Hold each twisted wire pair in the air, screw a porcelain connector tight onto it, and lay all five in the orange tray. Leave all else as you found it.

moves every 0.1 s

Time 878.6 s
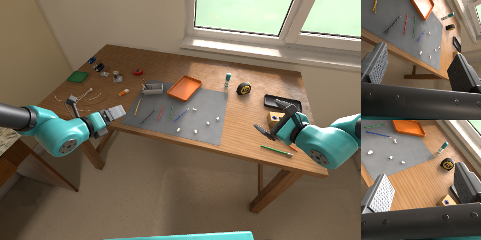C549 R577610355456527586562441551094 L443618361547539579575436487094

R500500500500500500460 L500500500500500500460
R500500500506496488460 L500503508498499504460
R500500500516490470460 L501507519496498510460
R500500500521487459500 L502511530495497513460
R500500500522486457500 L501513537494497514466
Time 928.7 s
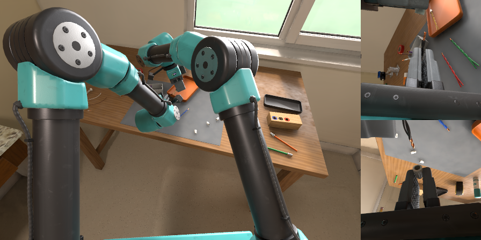C549 R503627408538591483486524596010 L486633402521527594530590467004

R492504498498497498500 L509498502509504502500
L502499500503501501500
hold
hold
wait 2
R502503499
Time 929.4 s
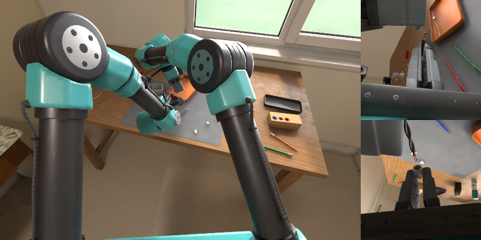C549 R502628408539590483485525596010 L487633402523522595528592471004

R505506498
R504505499
R500503499
R497503499
R495502499
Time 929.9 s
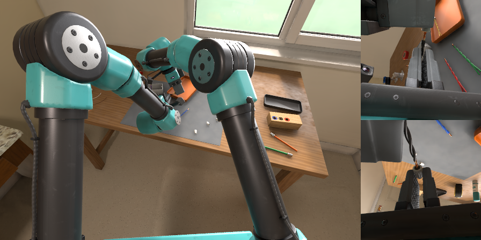C549 R503630407539590483485525596010 L487633402523522595528592471004

R494501499
R494501499
R495502499
R495501499
hold
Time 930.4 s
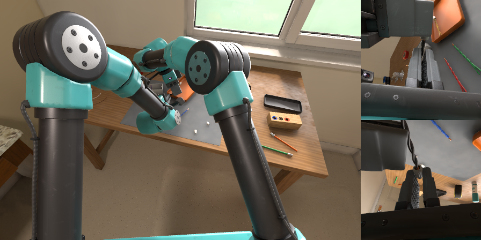C549 R500631407539590483485525596010 L487633402523522595528592471004

hold
hold
R499500499500500500518
hold
hold
hold
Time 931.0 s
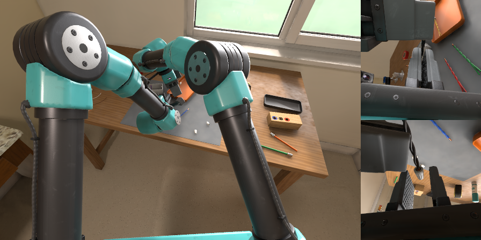C549 R500631406539590483484525596028 L487633402523522595528592471004

hold
hold
R500501500499501504500
R500503500498503511500
R501503500498504516500
R500502499497505518500
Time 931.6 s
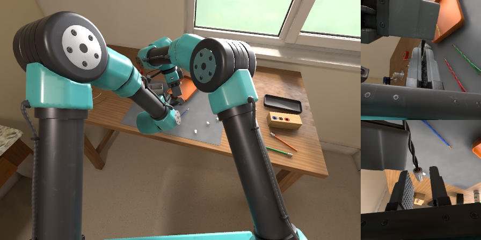C549 R500632406525595479484525596028 L487633402523522595528592471004

R500502499497505518500
R499502500497505518500
R499501499497505518500
R499501499497504518500
R498501499497504517500
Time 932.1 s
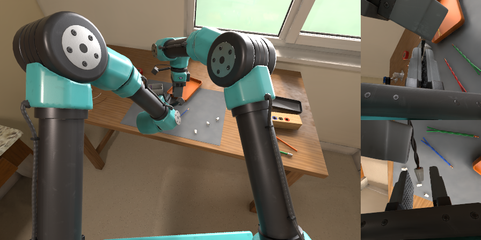C549 R499633406490596473484525595028 L487633402523522595528592471004

R498501500497505518500
R498500500497505518500
R498500500497505518500
R497500499497505518500 L500500500498501499500
R498500499497505517500 L500500500494501499500
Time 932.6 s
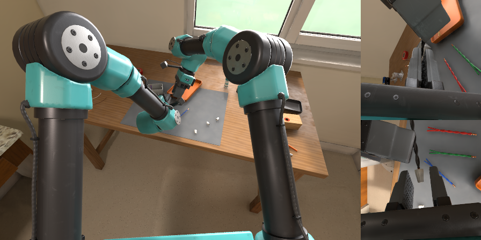C549 R498633406456585471485525596028 L487633402524524594529591470004

R498500500497504517500 L499500501492502499500
R497500500497504518500 L500500500491502498500
R497500500496505518500 L499500500491502498500
R497499499496505518500 L500499500491502498500
R497499499497504518500 L500499500491502498500
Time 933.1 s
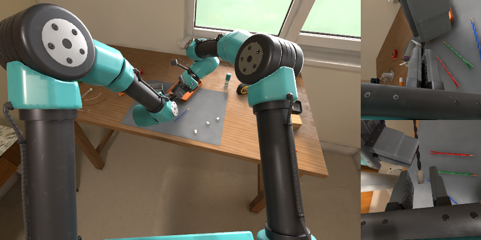C549 R496633405429564471485525595028 L487633403528537588530584455004

R498499500497505518500 L500499500490502498500
R497499500497505518500 L499500500490502498500
R497499500497505518500 L500500500491503498500
R498498500497504518500 L500500500491503498500
R498498500497504518500 L500499500491502498500
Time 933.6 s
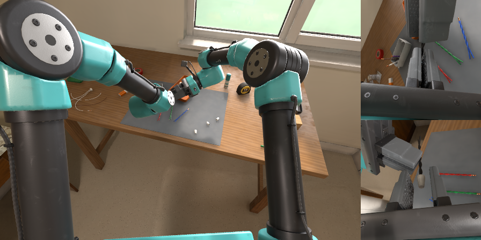C549 R495632405409535476484525596028 L487633402534551579531573439004

R499499500497504513500 L500499501493501498500
R500500500499502506500
R500500500500500502500 L499500500
hold
R500500500 L500500500
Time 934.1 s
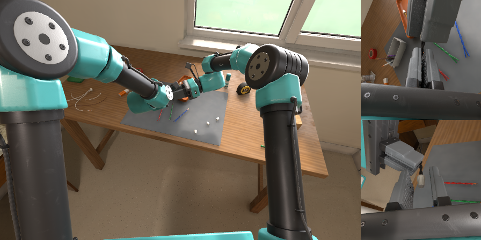C549 R494632405405523478484525596028 L487632403535555575532569435004

R500500500510498502494
R500500500529493507500
R500500500541490510500
R500500500544489510500
R500500500545489510500
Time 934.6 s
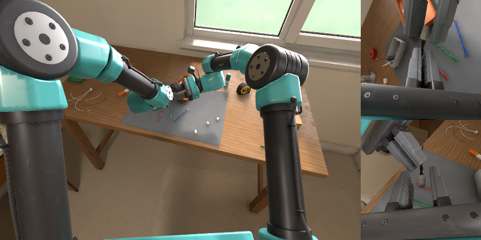C549 R494632405405523478472469591026 L487632403535555575532569435004

R500500500545489510500
R500500500545489510500
R500500500546489511500
R500500500545489511500
R500500500546489510500
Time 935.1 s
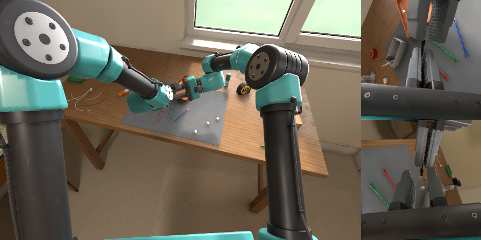C549 R494632405405523478472408528022 L487632403535555575532569435004

R500500500546489510500
R500500500545489511500
R500500501545489511500
R500500501545489510500
R500500500545489510500
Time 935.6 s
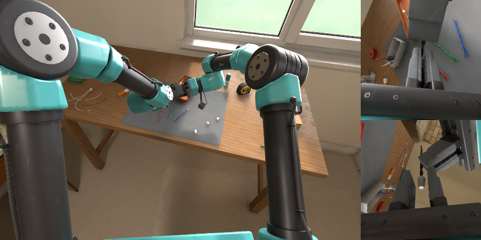C549 R494632406405523478494419442022 L487632403535555575532569435004

R500500500545489510500
R500500500535492508500
R500500500516496504500
R500500500504499501500
hold
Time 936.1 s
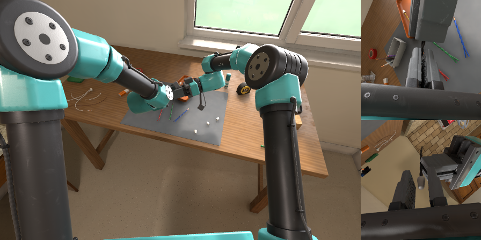C549 R494632406405523478510457410022 L487632403535555575532569435004

hold
hold
R500499500500500500478
hold
hold
hold
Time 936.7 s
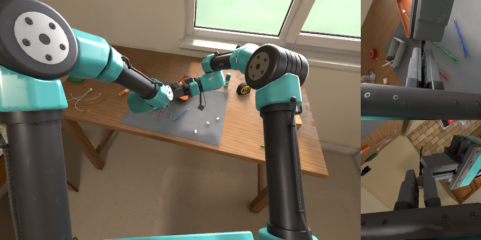C549 R494631406405523478510457410011 L487632403535555575532569435004

R500500500496501499500 L500500500501500500500
R500500500479505495500 L500500500505499501500
R500500500460510491500 L500500500510498502500
R500500500452512489500 L501501499512497503500
R500500500452512489500 L501500500512497503500
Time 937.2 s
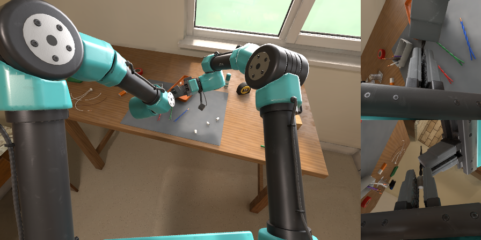C549 R494631406405523479493419442011 L487632403532546583531577445004

R500500501451512489500 L501500500512497503500
R500500501451512489500 L500501500512498503500
R500501500451512489500 L500501499512498503500
R499501500451512489500 L500501499512497503500
R500500500450512489500 L501500500512497503500
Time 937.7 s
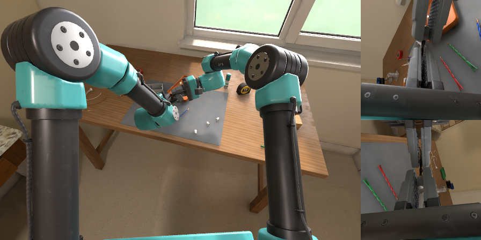C549 R494632406405523478471411535011 L487633402525528593529589466004

R500500500451512489500 L501500500511497502500
R500500500451512488500 L500501500512497502500
R499500500452512488500 L500501500512497503500
R499500500451512489500 L500501500512497503500
R500500500451512489500 L501501500512497503500
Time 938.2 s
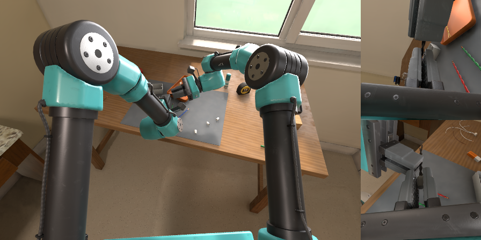C549 R494631406405523478474484595011 L487633402519507598525596488004

R500500500451512489500 L500501500512497503500
R499500500450513489500 L500500500512497503500
R499500500450513488500 L500501500512497502500
R500500501451512489500 L501501500512498502500
R500500501452512489500 L500501500512498503500
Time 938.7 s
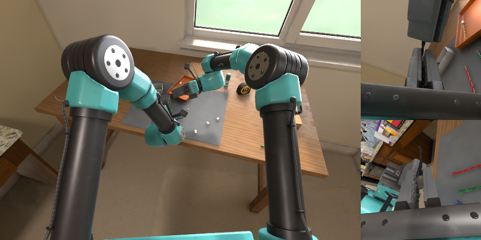C549 R494632406405523478501572569011 L487633402514485598521597512004

R500500500452512489500 L500501500512497503500
R500500500451512489500 L500500500512497503500
R500500500450512488500 L501501500512497503500
R500500500453511489500 L500501500511497502500
R500500500470508493500 L500500500507498501500
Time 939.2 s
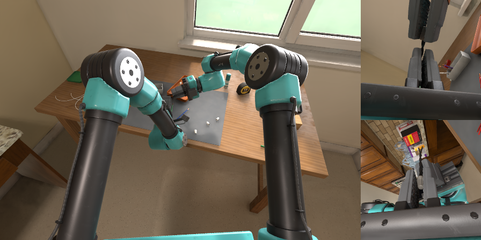C549 R494632406405523478527595482011 L487633402510464593514593534004

R500500500490503498500 L500500500
hold
hold
L500500500500500500512
hold
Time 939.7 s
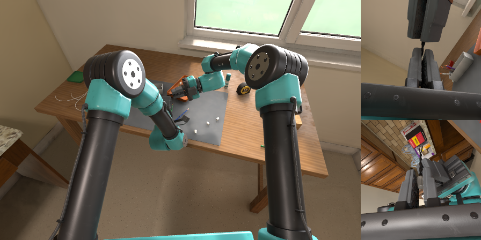C549 R494632406405522478528592473011 L487633402509462592514592536007

hold
hold
R500500500502500500500
R500500500518496504500 L500500500497501499500
R499500500538490509500 L499500500493502499500
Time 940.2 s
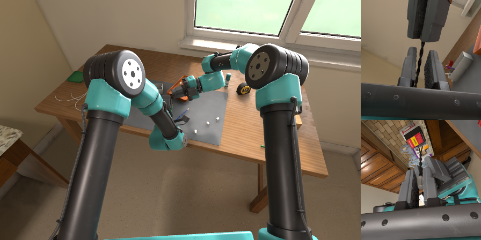C549 R494632406405523479526595484011 L487634402510464593515593535016

R500500500548488511500 L499499500490502498500
R500500500549488511500 L500500500490502498500
R500500500548489511500 L500499500491502498500
R500500500548488511500 L499500500490502498500
R500500500550488512500 L499499500490503498500
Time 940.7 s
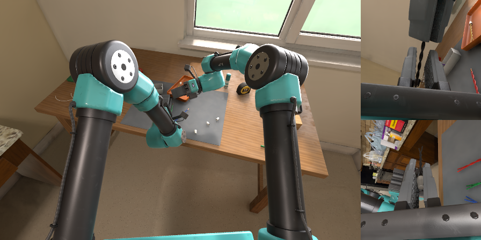C549 R494632406405523478501570571011 L487633402512481597519597517016

R500500500549488512500 L499500500491503498500
R500500500549488511500 L499500500491502498500
R500500500549488511500 L500500500490502498500
R500500500548488511500 L500499500490502498500
R500500500548488511500 L499500500490502498500
